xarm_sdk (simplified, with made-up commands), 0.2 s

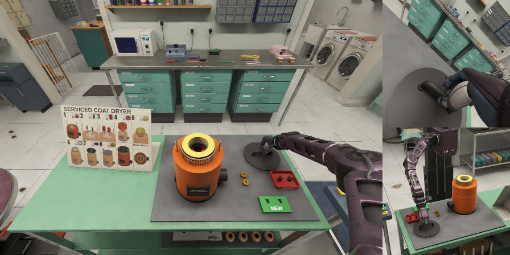R 601 -409 56, 0 0 -100, 100 -6 0, 9, tips 13 28 104, 20 50 105, 5 50 105, -8 34 49, -18 34 44. Base. Camera 136 -10 653, 74 -6 -66, -8 -100 0
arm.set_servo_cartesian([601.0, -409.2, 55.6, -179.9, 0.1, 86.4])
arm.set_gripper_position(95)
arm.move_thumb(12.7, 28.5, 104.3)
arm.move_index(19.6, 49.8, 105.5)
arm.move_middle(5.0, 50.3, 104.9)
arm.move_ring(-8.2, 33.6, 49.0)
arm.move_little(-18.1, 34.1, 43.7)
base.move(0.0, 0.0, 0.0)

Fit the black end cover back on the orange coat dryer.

arm.set_servo_cartesian([598.4, -399.2, 105.5, -180.3, 0.1, 89.9])
arm.set_gripper_position(0)
arm.move_thumb(14.8, 45.5, 97.8)
arm.move_index(18.0, 40.1, 102.0)
arm.move_middle(5.2, 42.8, 101.5)
arm.move_ring(-8.2, 34.3, 47.7)
arm.move_little(-17.8, 34.0, 43.8)
